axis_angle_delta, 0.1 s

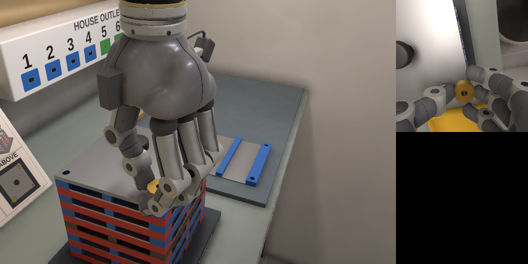R 482 291 204, 0 0 -100, -100 1 0, 22, tips 0 -21 175, 30 13 176, 0 25 179, -30 12 176. Base. Camera 270 530 462, 47 -72 -51, -82 -57 4

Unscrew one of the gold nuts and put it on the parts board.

position: -0.1 0.1 -0.1; rotation: 0.00 0.00 1.00 9.5; gripper: 0.7; thumb: 0.0 0.8 -0.2; index: 0.0 0.0 0.0; middle: 0.0 -1.2 -0.3; ring: 0.0 0.1 0.0
base: 0.0 0.0 0.0
